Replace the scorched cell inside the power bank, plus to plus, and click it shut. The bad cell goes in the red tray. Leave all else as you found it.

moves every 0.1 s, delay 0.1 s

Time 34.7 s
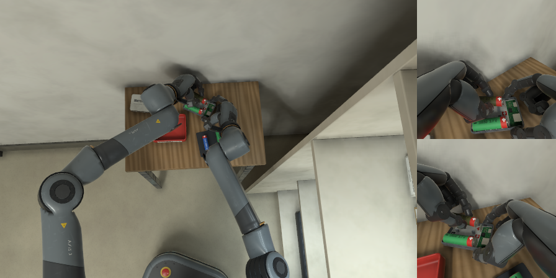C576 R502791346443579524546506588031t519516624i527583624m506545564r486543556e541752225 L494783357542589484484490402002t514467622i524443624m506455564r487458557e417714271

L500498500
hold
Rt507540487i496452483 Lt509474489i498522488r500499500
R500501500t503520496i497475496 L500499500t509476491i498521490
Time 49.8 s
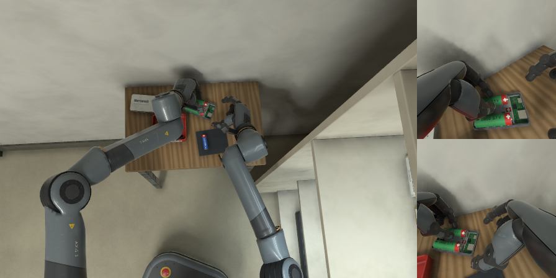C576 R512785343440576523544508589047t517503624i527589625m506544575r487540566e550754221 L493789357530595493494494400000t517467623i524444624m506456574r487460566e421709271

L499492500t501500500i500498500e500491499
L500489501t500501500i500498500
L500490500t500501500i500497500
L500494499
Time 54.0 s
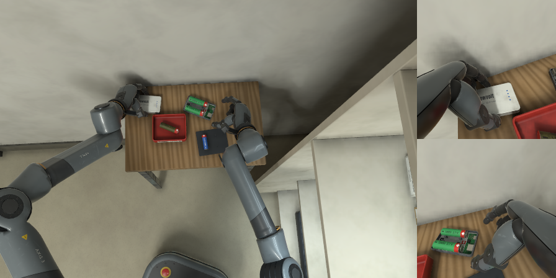C576 R512785343440576523544508589047t517503624i527589625m506544575r487540566e550754221 L449791354538593501513496401035t517491623i526421625m506456575r487460567e391706260

Lm500500497r500500497
Lt507452485i496544482m500500497r500500497
Lm500500497r500500497
Lm500500497r500500497
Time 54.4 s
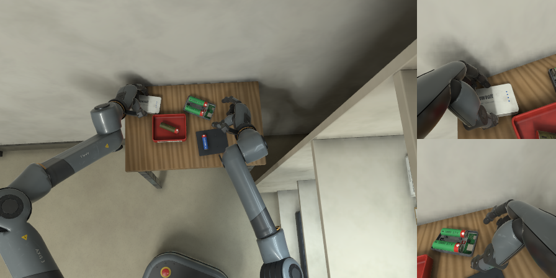C576 R512785343440576523544508589047t517503624i527589625m506544575r487540566e550754221 L449791354538593501513496401032t513488623i526422625m506456571r487460563e391706260

hold
Lt509454485m500500497r500499497
hold
Lt510454485i496545481m500500497r500499498
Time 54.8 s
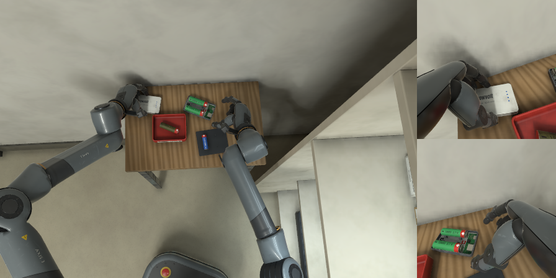C576 R512785343440576523544508589047t517503624i527589625m506544575r487540566e550754221 L449791354538593501513496401032t513488623i526422625m506456567r487459559e391706260

L499500501
L499496501
L501490500m500499499r500499499
L505484500
L511482500
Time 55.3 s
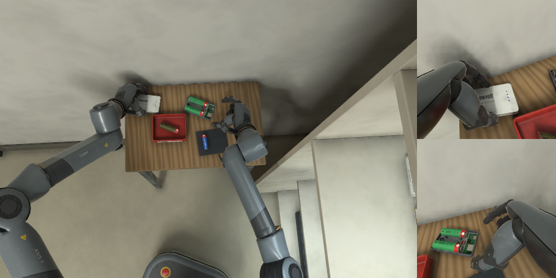C576 R512786343440576523544508589047t517503624i527589625m506544575r487540566e550754221 L449789354538593501513496401032t514487623i526422625m506456564r487458557e390705259

L523486500e511492505
L534492499500501500500
L537496500500503501500t511454485
L536498500500505501500
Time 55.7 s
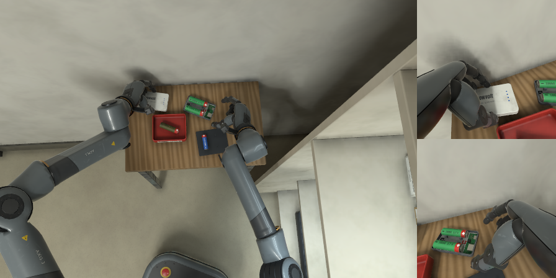C576 R511785343440576523544508589047t517503624i527589625m506544575r487540566e550754221 L458783354538593501512496401032t514487623i526422625m506455564r486457557e394702261

L535499500500508500500
L534501500500511499500
L533502500500511500500e523501509
L532502500501511500500e524499508
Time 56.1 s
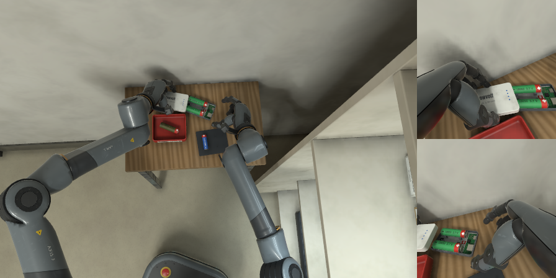C576 R512785343440576523544508589047t517503624i527589625m506544575r487540566e550754221 L474783354537593496500496400033t516488624i526422625m506455564r486457556e403703265

L527501501501509500500e520501506
L520500501500507500500
L510500500
hold
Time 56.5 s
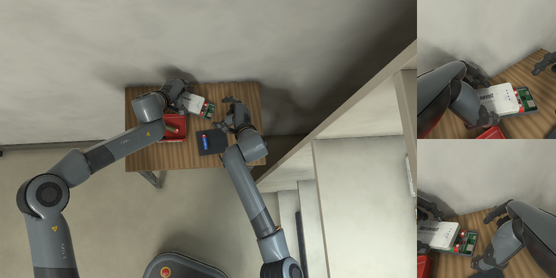C576 R512785343440576523544508589047t517503624i527589625m506544575r487540566e550754221 L486784354536593492486496401033t516488624i526422625m506455564r486457556e412704268

hold
hold
hold
L507501497
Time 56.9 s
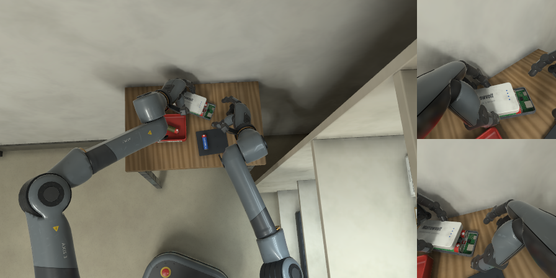C576 R512785343440576523544508589047t517503624i527589625m506544575r487540566e550754221 L486784354536593491486496401033t516488624i526422625m506455564r486457556e412704269

L515501495500501500500
L518501494
L515502495
L510505496
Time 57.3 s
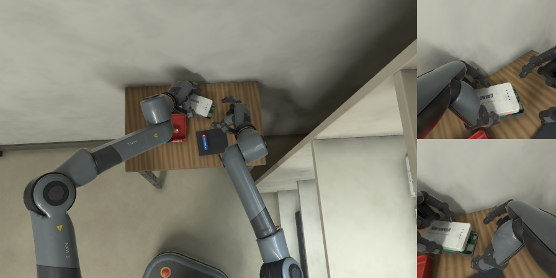C576 R512785343440576523544508589047t517503624i527589625m506544575r487540566e550754221 L492784352536593491485496401033t516488624i526422625m506455564r486457556e414705269

L505506499499500500500
L502504500
hold
L500500499
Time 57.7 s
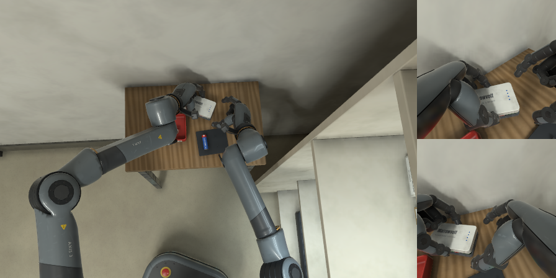C576 R512785343440576523544508589047t517503624i527589625m506544575r487540566e550754221 L494786352536593490485495401033t516488624i526422625m506455564r486457556e417706270

hold
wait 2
L500501500500501500500
L500503499
L500505499
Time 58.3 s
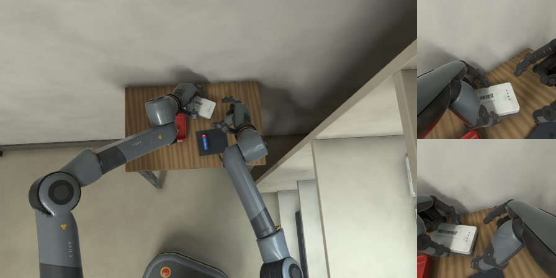C576 R512785343440576523544508589047t517503624i527589625m506544575r487540566e550754221 L494787352536593490484495401033t516488624i526422625m506455564r486457556e416706270

L500507500
L500508500
L500511499
L500515500
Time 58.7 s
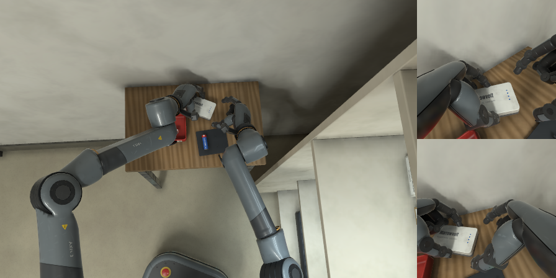C576 R512785343440576523544508589047t517503624i527589625m506544575r487540566e550754221 L494789351537593490484496401033t516488624i526421625m506455564r486457556e417708270

L499519500
L499522500t504454485i496545482
hold
L499521499
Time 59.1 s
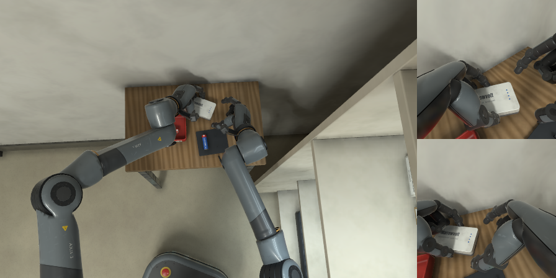C576 R511785342440576523544508589047t517503624i527589625m506544575r487540566e550754221 L494789352538592491484497401033t516488623i526422624m506455564r486457556e417709270

hold
L499520500
L499516500
L499511500e503498500
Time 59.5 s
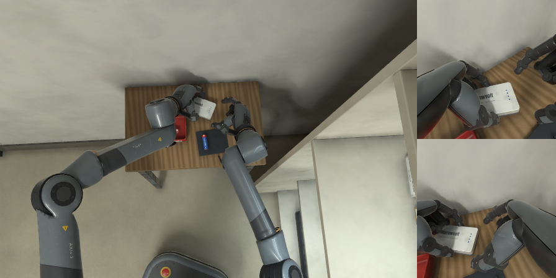C576 R511785342440576523544508589047t517503624i527589625m506544575r487540566e550754221 L494789352538592491484497401033t515488623i526422624m506455564r486457556e417709270

L499505500
L499499499
L499495499
L499493500
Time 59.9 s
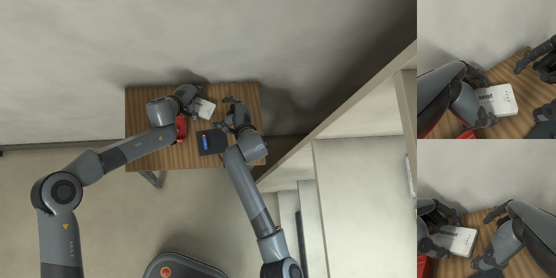C576 R512786343440576523544508589047t517503624i527589625m506544575r487540566e550754221 L494789351536593490484495401032t511487623i526422624m506455564r486457556e417707270

L499493500t512455486
hold
hold
hold
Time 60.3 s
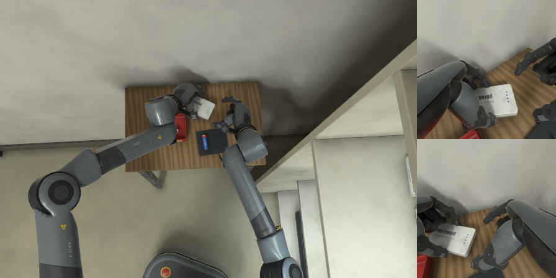C576 R512785343440576523544508589047t517503624i527589625m506544575r487540566e550754221 L494787351536593490484495401032t511487623i526422624m506455564r486457556e416706270

L501499500
hold
R499498495
R498495487 L500497500t512454486
R497491477 L500495499
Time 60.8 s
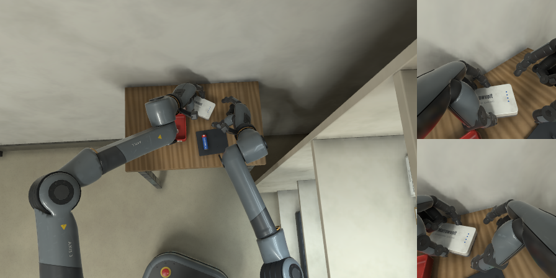C576 R511785343440576523544508589047t517503624i527589625m506544575r487540566e551754221 L494787352536593490484495401032t512487623i526422624m506455564r486457556e417706270

R496488468e522516480 L500492499
R494490462 L502491499
R492494457 L505490499501498500500
R492496455 L515490499501493500500
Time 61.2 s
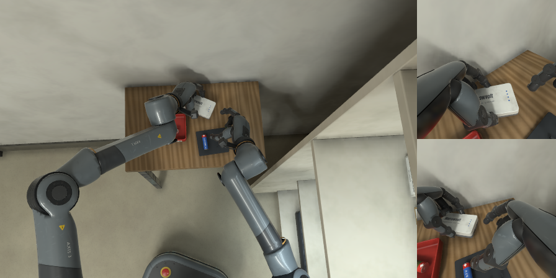C576 R510781330440576524545508589047t517503624i527589625m506544575r487540566e559762212 L494784351536593490484495401033t514488623i526422624m506455564r486457556e416705270

R492498454 L528490498500488500500
R492499453e514516471 L538492497500484500500e530499503
R493499452499499500500 L541495497500482500500e537501503
R494499459 L542499496500482500500
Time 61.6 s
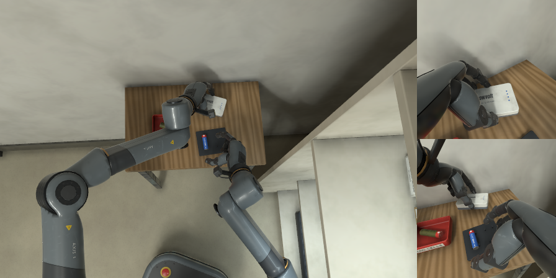C576 R506780309440576524545507589047t517503624i527589625m506544575r487540566e566770199 L505780351537593496501496400033t514488623i526422624m506455564r486457556e424704270

R495499473 L540502496501483500500
R496500486 L535508497501485501500
L528514499500488500500
L519516499500492500500
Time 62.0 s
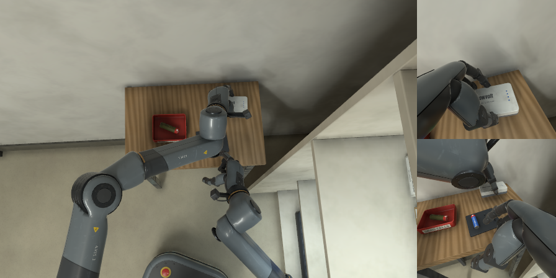C576 R505779297440576523545508589047t517503624i527589625m506544575r487540566e568774191 L522781350537593506526496403033t514488623i526422624m506455564r486457556e441708270

L509514499501496500500
L503510499501498500500t506475496i498525494
L500506499t499500500i500501500e504503499
L500503499t500501500i500499500e502498499
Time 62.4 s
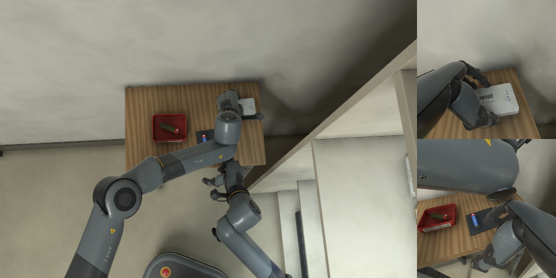C576 R505779297439576523544508589047t517503624i527589625m506544575r487540566e568774191 L528788350536593509534496406033t514488623i526422624m506455564r486457556e449715269

Li500498500
Lt501501500i500498500
Lt500502500i500498500
Lt502508499i501492500m500501504r500501504
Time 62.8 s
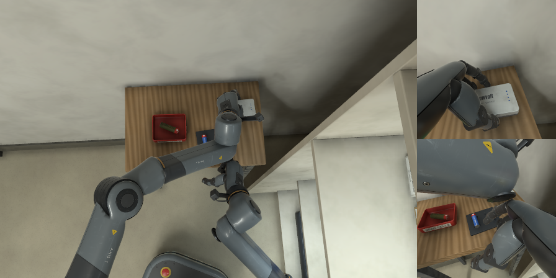C576 R505779297439576523544508589047t517503624i527589625m506544575r487540566e568774191 L528789350536593509534496406037t514491623i527419625m506455564r486457556e450714269

L500500500t502507500i501491501m500501507r500502506
Lt502503500i500495500m500501507r500502507
Li500501500m500500506r500501505
Lt501498501i500502500m500500504r500500504
